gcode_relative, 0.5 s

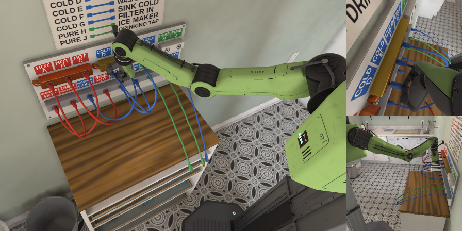R 686 -361 1147, 66 4 -75, -68 -38 -63, 0, tips 17 38 106, 19 54 108, 6 45 63, -10 43 56. Base. Camera 492 350 1904, -6 -60 -80, -99 -7 13

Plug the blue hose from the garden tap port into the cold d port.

G91 G1 X8.0 Y-7.4 Z-1.7 A0.5 B-0.2 C0.1 S0.0
